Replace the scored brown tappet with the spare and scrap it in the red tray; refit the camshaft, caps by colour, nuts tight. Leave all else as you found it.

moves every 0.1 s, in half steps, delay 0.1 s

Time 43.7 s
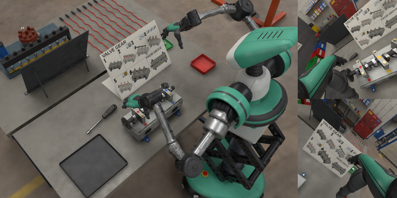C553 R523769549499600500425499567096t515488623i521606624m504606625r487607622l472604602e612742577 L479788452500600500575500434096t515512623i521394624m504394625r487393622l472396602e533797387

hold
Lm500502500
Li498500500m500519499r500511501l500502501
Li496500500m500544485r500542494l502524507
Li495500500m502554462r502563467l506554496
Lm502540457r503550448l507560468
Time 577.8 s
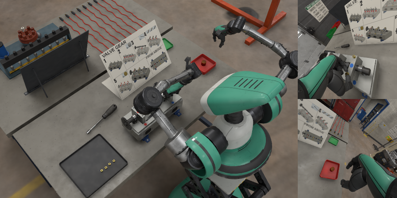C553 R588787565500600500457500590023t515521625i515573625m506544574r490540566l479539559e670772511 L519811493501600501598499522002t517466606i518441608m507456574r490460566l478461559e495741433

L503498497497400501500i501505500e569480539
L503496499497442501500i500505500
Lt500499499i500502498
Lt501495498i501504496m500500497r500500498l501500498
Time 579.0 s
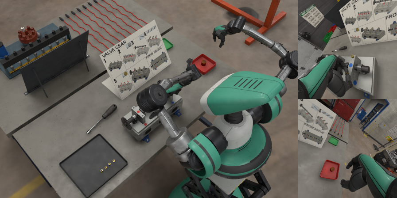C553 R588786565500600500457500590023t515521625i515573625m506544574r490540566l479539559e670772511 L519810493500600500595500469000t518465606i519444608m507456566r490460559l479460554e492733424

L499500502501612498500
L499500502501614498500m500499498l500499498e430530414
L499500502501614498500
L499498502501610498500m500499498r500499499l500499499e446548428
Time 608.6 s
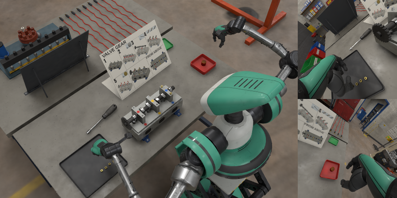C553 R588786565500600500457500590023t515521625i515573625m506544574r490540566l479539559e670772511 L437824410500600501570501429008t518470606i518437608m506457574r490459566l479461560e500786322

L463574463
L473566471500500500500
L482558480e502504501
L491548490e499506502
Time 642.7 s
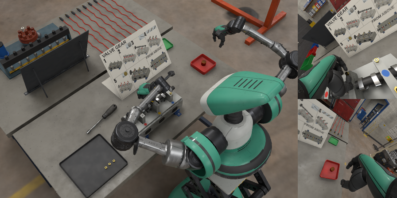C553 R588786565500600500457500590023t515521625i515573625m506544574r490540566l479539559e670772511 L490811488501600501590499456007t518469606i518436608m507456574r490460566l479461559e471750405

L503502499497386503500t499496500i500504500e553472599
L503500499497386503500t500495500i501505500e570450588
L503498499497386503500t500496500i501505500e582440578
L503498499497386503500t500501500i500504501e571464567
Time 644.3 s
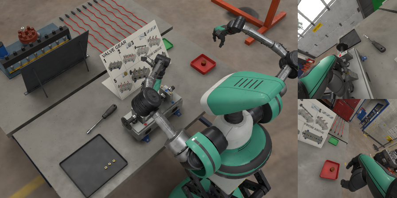C553 R588786565500600500457500590023t515521625i515573625m506544574r490540566l479539559e670772511 L491811488500600499557500582001t518465606i519443608m507455565r490459559l479459553e490742430

L500500500502502501500m500500499r499499498
L500500500502534501500t500496498i500505497e497484484
L498498499500578500500r500499499
L496498499498604499500i501505498m500500499r500499499e481470448
L496498500500612500500t500495498i501506497l500500499
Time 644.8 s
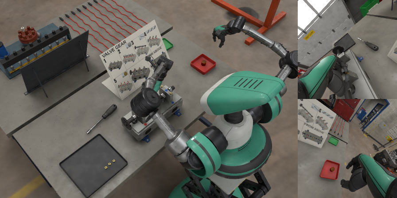C553 R588787566500600500457500590023t515521625i515573625m506544574r490540566l479539559e670772511 L490811488500600500584500555000t518465606i518443608m507456565r490458557l479458552e487738423

L497498501501612498500t500494498m500499499r500499499e463484422
L497498501501612498500t501493497i502507496
L497498501500612500500m500500499e456508407
L497498501500612500500t501492496r500500499
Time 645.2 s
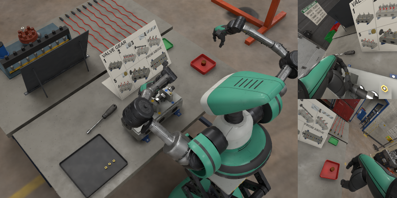C553 R588786565500600500457500590023t515521625i515573625m506544574r490540566l479539559e670772511 L490811488500600500597500474000t518465606i519444608m507455563r490457557l478458551e478737405

L497498501501612498500e457536403
L499498504501612498500i500507496
L499498502501604498500
L499498502501594498500e478544449
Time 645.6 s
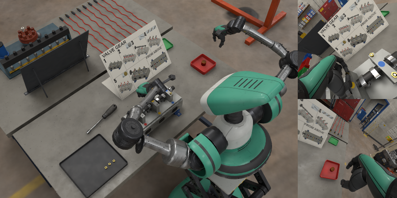C553 R588786565500600500457500590023t515521625i515573625m506544574r490540566l479539559e670772511 L489810489499600499546500411000t518465606i519444608m507455563r490457556l478458551e470746387

L499500504501588498500
L499498504501586498500e480554484
L499498504501584496500e477574504
Re500500500 L500498504501590496500e478586524
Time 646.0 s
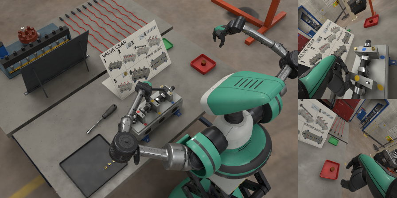C553 R588786565500600500457500590023t515521625i515573625m506544574r490540566l479539559e670772511 L489810489498600500482499402000t518465606i519444608m507455563r490457556l478458551e466757384

L501498503499600497500e486576548
L501500503499606497500
L501500503497610497500
L504498501497614497500e517514598
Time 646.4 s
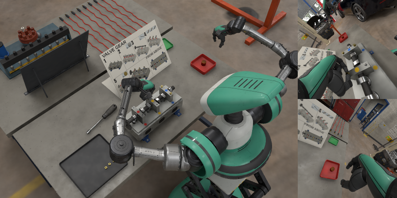C553 R588786565500600500457500590023t515521625i515573625m506544574r490540566l479539559e670772511 L489811489498600501421499439000t519464606i519444608m507455563r490457556l478458551e465769397

L504498501497614497500
L504498500497614497500t500496498i501505498
L503500499496614499500t500499500i500501500e544498604
L503498499496592499500t500501500i500499500
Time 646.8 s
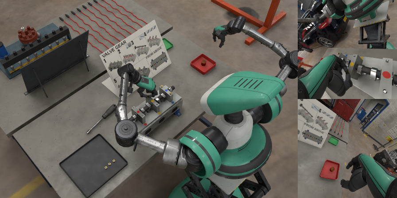C553 R588786565500600500457500590023t515521625i515573625m506544574r490540566l479539559e670772511 L490811489499600501400499508000t519464606i518443608m507455563r490457556l478458551e469771413

L503498499496548499500t500502500
L503500499496494499500t500503501i500499499
L500500500498438499500t500503500i500498499e476500455
L498498499500402500500t500505501i500496499
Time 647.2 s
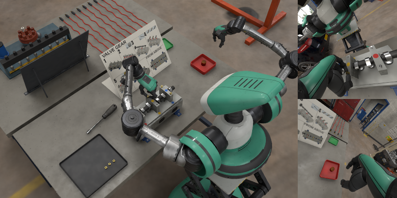C553 R588787566500600500457500590023t515521625i515573625m506544574r490540566l479539559e670772511 L490811489500600500410499543003t519466607i518441608m507455563r490457556l478458551e474770422

L496498499500388500500t499502500i499496500m500501503r500501502l500501502
L499498497499386497500m500501507r500501504l500501503e468498398
L499498497501386498500i500499500m500502507l501503504
L501498498501388498500m500500506r500501506l501501505e486480405
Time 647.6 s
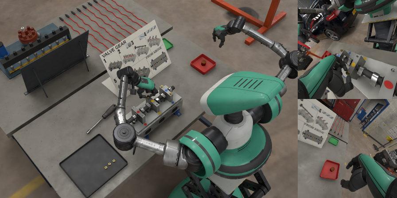C553 R588786565500600500457500590023t515521625i515573625m506544574r490540566l479539559e670772511 L489811489499600499409499459007t518469607i518437608m507456568r490458559l478460553e465769398

L501498498501392498500m500500505
L501498498503396499500r500501504l500500503
L501498498503400499500r500500502
L501498498500404500500r500500502l500500502e507466477
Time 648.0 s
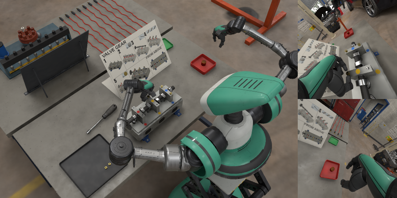C553 R588786565500600500457500590023t515521625i515573625m506544574r490540566l479539559e670772511 L489811489499600500465499406007t518469607i518437608m507457574r490459564l479461558e464764384

L501500498500404500500
L501500498500402500500
L501502498499398502500e509464544
L501500498499392502500
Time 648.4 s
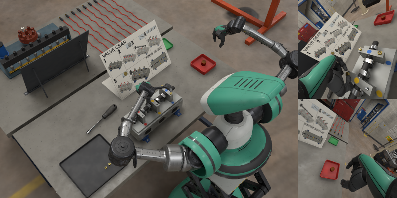C553 R588786565500600500457500590023t515521625i515573625m506544574r490540566l479539559e670772511 L489810489501600500535500406007t518469607i518437608m507457574r490459566l478461560e466757387

L501500498499388502500e522462589
L503498497497386503500
L503498497497386503500e537470606
L505500498497386503500
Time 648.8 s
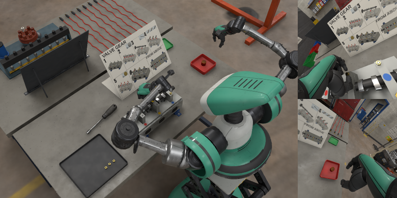C553 R588786565500600500457500590023t515521625i515573625m506544574r490540566l479539559e670772511 L489810488501600501588500452007t518469607i518437608m507457574r490459566l478461560e469752401

L504500500497386501500t499495499i500505500e557464594
L505502498496386500500e573446585
L503498497497386501500t500496500i501505500e582440573
L503496499497386501500t500502500i500505500e565474565
